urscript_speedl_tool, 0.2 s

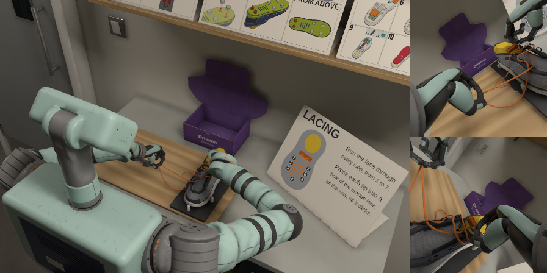R 26 1032 1027, -4 96 27, -10 -27 96, 0, tips 15 33 90, 16 45 92, 5 37 53. L -156 1035 1042, 28 96 1, -46 14 -87, 0, tips 15 -34 91, 16 -43 93, 5 -38 52. Base. Camera 1150, 0 65 76, 100 0 0

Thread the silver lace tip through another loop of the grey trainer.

speedl(in_tool([0.012, 0.008, 0.000, -0.05, 0.10, -0.13]), a=5) # right
rq_move(255) # right
set_thumb([-0.002, -0.010, 0.008]) # right
set_index([-0.002, 0.012, 0.011]) # right
set_middle([0.000, 0.000, 0.000]) # right
speedl(in_tool([-0.016, 0.001, -0.009, 0.00, 0.00, 0.00]), a=5) # left
rq_move(254) # left
set_thumb([0.000, 0.000, 0.000]) # left
set_index([0.000, 0.000, 0.000]) # left
set_middle([0.000, 0.000, 0.000]) # left
set_base([0.000, 0.000, 0.00])
